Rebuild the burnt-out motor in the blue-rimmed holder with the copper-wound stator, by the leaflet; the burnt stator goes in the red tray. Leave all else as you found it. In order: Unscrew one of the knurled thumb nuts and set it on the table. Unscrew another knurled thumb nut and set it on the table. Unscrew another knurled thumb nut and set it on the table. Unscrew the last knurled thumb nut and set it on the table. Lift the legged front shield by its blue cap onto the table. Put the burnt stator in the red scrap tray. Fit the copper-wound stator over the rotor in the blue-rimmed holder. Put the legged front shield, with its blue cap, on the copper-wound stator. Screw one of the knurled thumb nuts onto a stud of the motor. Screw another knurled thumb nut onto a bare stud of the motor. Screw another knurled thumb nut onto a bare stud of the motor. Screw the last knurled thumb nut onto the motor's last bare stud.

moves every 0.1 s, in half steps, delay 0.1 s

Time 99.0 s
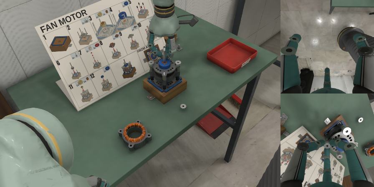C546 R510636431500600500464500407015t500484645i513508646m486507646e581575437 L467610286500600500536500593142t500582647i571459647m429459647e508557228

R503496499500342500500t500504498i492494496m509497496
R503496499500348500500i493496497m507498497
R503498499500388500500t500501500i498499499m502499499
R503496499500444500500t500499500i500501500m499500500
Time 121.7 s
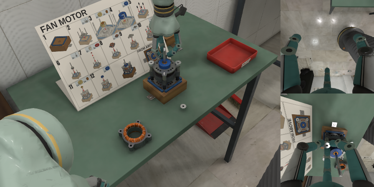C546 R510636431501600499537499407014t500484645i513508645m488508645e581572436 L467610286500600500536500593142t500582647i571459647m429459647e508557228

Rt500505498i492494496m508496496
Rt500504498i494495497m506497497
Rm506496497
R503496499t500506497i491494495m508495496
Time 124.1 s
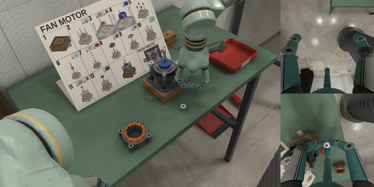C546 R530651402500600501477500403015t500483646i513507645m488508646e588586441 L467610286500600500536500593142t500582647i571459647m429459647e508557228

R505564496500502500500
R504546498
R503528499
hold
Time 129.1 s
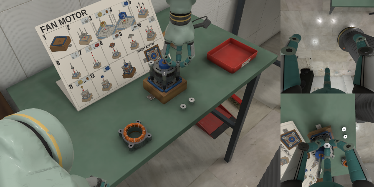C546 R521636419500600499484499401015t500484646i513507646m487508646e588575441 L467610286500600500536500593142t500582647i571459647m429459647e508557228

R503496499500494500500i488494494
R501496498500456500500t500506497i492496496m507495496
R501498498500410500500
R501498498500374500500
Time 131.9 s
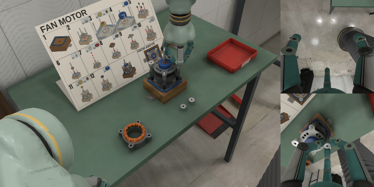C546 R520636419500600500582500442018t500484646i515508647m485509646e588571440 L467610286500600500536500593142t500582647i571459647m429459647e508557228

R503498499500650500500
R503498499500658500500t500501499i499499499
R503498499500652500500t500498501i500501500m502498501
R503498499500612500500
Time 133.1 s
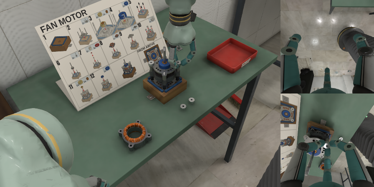C546 R521637419500600500556500417015t500484645i512508645m487509646e588572440 L467610286500600500536500593142t500582647i571459647m429459647e508557228

R501496498499444502500t500499500i500501500m499500500
R501496498502522501500t500500499
R503498499500586500500t500501500
R503498499500630500500t500501500
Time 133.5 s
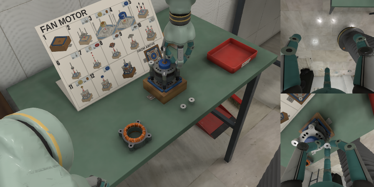C546 R520636419500600499585500447017t500483645i513510646m485509646e588571440 L467610286500600500536500593142t500582647i571459647m429459647e508557228

R503498499500650500500i499499499m501499499
R503498499500658500500i498499499e496516500
R501498498500652500500t500502501i501500501m498500501
R501496498500612500500t500499500i500499500m500499500
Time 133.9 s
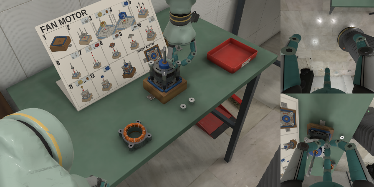C546 R521637419500600500526500403017t500483646i514509646m486509646e588574441 L467610286500600500536500593142t500582647i571459647m429459647e508557228

R503498499498556499500t500503499i495496498m505496498
R503498499500478500500t500507496i490494494m509493495
R503498499500414500500t500506497i493496496m506495497
R503498499500370500500t500505498
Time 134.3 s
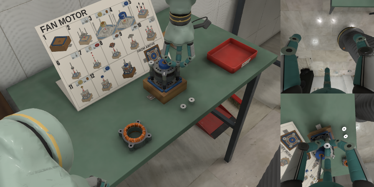C546 R521636419500600500490500401015t500484646i513508645m487508645e588574441 L467610286500600500536500593142t500582647i571459647m429459647e508557228

R501496498500350500500m506497497
R501496498500342500500t500506498i494495497m508497497
R503496499502348501500t500505498i495496497m506497497
R503496499502388501500t500502499i498499499m502499499
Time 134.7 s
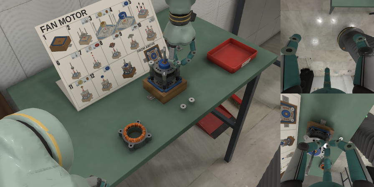C546 R521636419500600499556499417015t500484646i513508645m487508645e588572440 L467610286500600500536500593142t500582647i571459647m429459647e508557228

R503498499500444500500t500499500i500501500m499500500
R503498499500522500500
R503498499500588500500i500499500
R503498499500630500500
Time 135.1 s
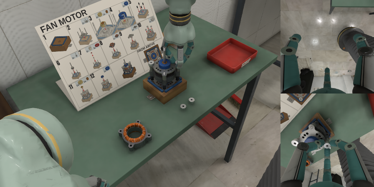C546 R521636419500600500582500442018t500483646i514509646m485509646e588571440 L467610286500600500536500593142t500582647i571459647m429459647e508557228

R503498499500650500500
R501496498500656500500i498500499
R501498498500652500500t500503501i497499501m498500501
R503498499500612500500t500499500i500501500m499500500
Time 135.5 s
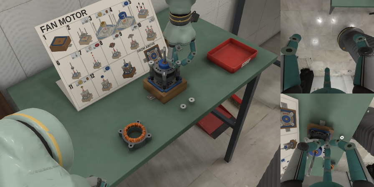C546 R521636419500600500526500403018t500483646i514508646m485509646e588573440 L467610286500600500536500593142t500582647i571459647m429459647e508557228

R503498499500556500500t500503498i496498498m504497498
R501498498500478500500t500506497i491495495m509494496
R500498500500414500500t500505498i492496496m507494497
R500496500500370500500m506496497
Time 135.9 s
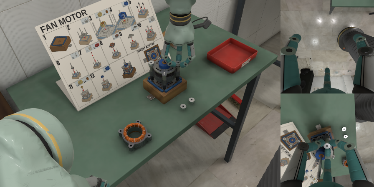C546 R521637419500600500490500401015t500484646i513508646m487508645e588575441 L467610286500600500536500593142t500582647i571459647m429459647e508557228

R502496501499350502500
R501496498499350502500t500505498i492495496m507496497
R501496498501362503500t500506497i491494495m509495496
R501496498502400501500t500507497i490493495m510495495
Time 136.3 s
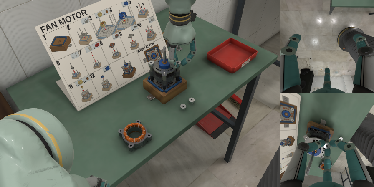C546 R521636419500600499555499416015t500485646i513508646m487508645e588573440 L467610286500600500536500593142t500582647i571459647m429459647e508557228

hold
R501496498500476500500t500505498i492494496m508496496
Rt500504498i494495496m506497497
Ri493495496
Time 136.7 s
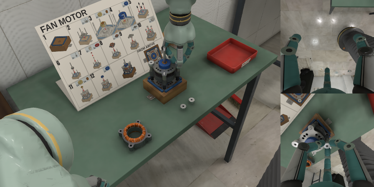C546 R521636419500600500585500447014t500485646i513507646m487509646e588571440 L467610286500600500536500593142t500582647i571459647m429459647e508557228

Rt500505497i492495495m508495496
Rt500505498i493496496m506496497
Rt500502500i498498499m502499499
R501498498500508500500t500499500i501500500m499500500
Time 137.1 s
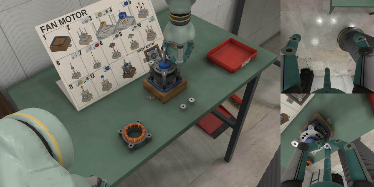C546 R521636419500600499585500448015t500485645i513508646m487509646e588571440 L467610286500600500536500593142t500582647i571459647m429459647e508557228

R501498498500542500500e495498497
R501498498500582500500
R503498499500620500500
R503498499500642500500
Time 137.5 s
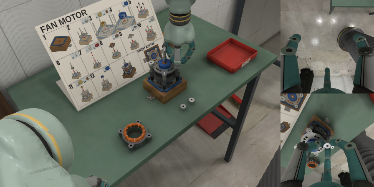C546 R520636419500600500562500422018t500483646i515508646m486510646e588571440 L467610286500600500536500593142t500582647i571459647m429459647e508557228

R503498499500654500500
R504496498500650500500t500498501i500501500m502498501
R502498497500612500500i499501500m499500500
R503498499500556500500t500502499i495498498m503497498
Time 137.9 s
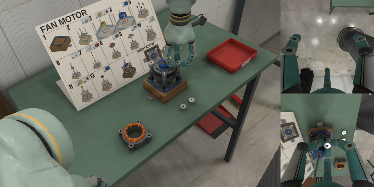C546 R520636419499600500489500401019t500482646i515508646m486509647e588574441 L467610286500600500536500593142t500582647i571459647m429459647e508557228

R503498499500478500500t500507497i490495495m508494495
R502498501500414500500t500506497i492496496m506494496
R502496501500370500500t500505498m506495497
R503496499500350500500i495495498m507497497
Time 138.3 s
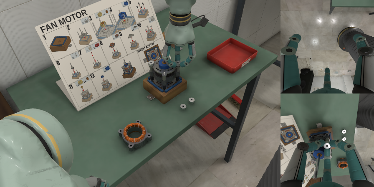C546 R521637419500600500516500401015t500484645i512509645m486508645e588573440 L467610286500600500536500593142t500582647i571459647m429459647e508557228

R503496499500342500500t500505498i494494496m509497496
R503496499500348500500t500504499i495495497m507497497
R502496501502388501500t500501499i498499499m502499499
R502496501502444501500t500500499i500501500m500499500
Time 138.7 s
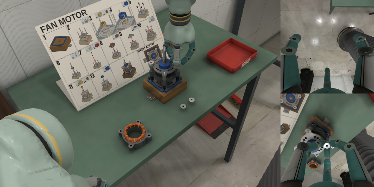C546 R521636419500600500582500443015t500484646i512509645m486508646e588571440 L467610286500600500536500593142t500582647i571459647m429459647e508557228

R503498499500522500500
R503498499500588500500t500501500i500499500m501500500
R503498499500632500500
R503498499500650500500
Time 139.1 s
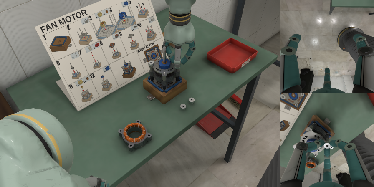C546 R520636419500600500571500429017t500483645i513509646m485508646e588571440 L467610286500600500536500593142t500582647i571459647m429459647e508557228

R501498498500656500500m501499499
R501498498500650500500t500499501i499499500
R503498499500612500500t500502499i495496497m505496497
R503498499500556500500t500506497i491494495m509494495
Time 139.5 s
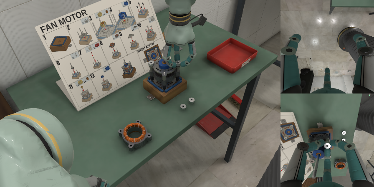C546 R521636419500600500489500401017t500483646i514508646m486508645e588575441 L467610286500600500536500593142t500582647i571459647m429459647e508557228

R503498499500478500500t500508497i488494494m511493495
R503496499500414500500t500504498i493498497m506495497
R501496498500370500500i493498497
R501496498499350502500m507496496
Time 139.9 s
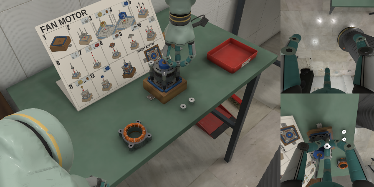C546 R521636419500600500507500400015t500484645i513507645m486508645e588575441 L467610286500600500536500593142t500582647i571459647m429459647e508557228

R501496498499342502500t500505498i493496496m509496496
R501496498499348502500t500504498i494497497m507497497
R501496498502388501500t500501499i498499499m502499499
R501496498502444501500t500499500i499500500m499500500
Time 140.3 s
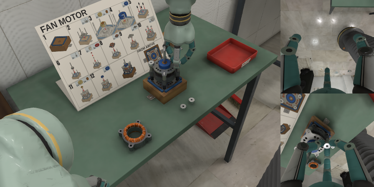C546 R521636419500600499582500443015t500484645i513507646m486507645e588571440 L467610286500600500536500593142t500582647i571459647m429459647e508557228

R501498498500522500500t500501500i499500500e493496496
R503498499500588500500t500501500i499499500m501500500
R503498499500630500500i499499499
R503498499500650500500
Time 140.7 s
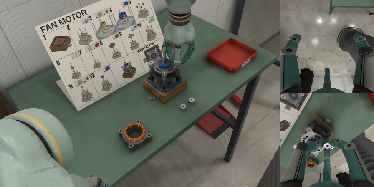C546 R520636419500600500571500429017t500483645i515507646m485508646e588571440 L467610286500600500536500593142t500582647i571459647m429459647e508557228

R503498499500656500500i497500499
R501498498500652500500t500502501i500502500m499500500
R501498498500612500500t500501500i497499499m502498499
R503498499500556500500t500504498i493496497m507496497
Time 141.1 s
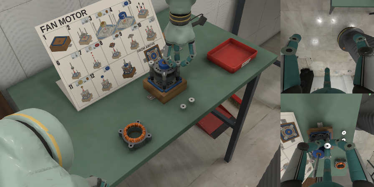C546 R520636419500600500496500400017t500484646i515508646m485509646e588573440 L467610286500600500536500593142t500582647i571459647m429459647e508557228

R503498499500478500500t500506496i489494495m509493495
R503498499500414500500t500505497i492497496m505494497
R503496499500370500500t500504498
R501496498500350500500i494497497m506496497
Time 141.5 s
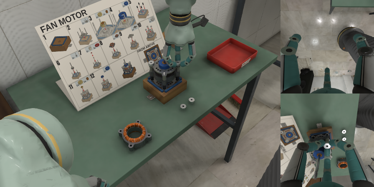C546 R521637419500600500507500400015t500484645i513507645m486507645e588574441 L467610286500600500536500593142t500582647i571459647m429459647e508557228

R501496498500342500500t500505498i493496497m508496497
R501496498500348500500i494496497m507497497
R501496498500388500500t500502499i498499499m502499499
R501496498500444500500t500500499i500501500m499500500
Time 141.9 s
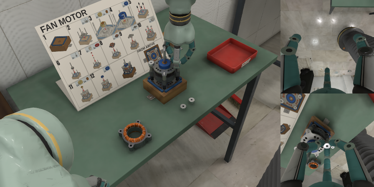C546 R521636419500600500582500443015t500484645i513507646m486507646e588570440 L467610286500600500536500593142t500582647i571459647m429459647e508557228

R503496499500522500500t500500499i499500500
R503498499500588500500t500501500i499499500
R503498499500632500500t500501500i499499499
R503498499500650500500m501499499
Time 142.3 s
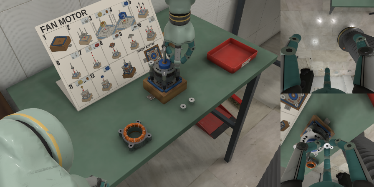C546 R520636419500600500571500429017t500483645i515507646m485508646e588571440 L467610286500600500536500593142t500582647i571459647m429459647e508557228

R501498498500656500500i497500499
R501498498500652500500t500498501i498501500m501500500
R503498499500612500500t500502499i494498498m505498498
R503498499500556500500t500506498i490496495m510495496
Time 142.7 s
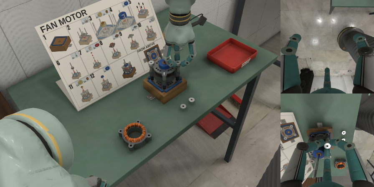C546 R520636419500600499495499400018t500483646i515507646m485508646e588574440 L467610286500600500536500593142t500582647i571459647m429459647e508557228

R503498499500478500500t500508497i487495494m511493495
R501498498502414501500t500503499i492498497m506495497
R501496498502370501500i492498497
R501496498502350501500m507497497
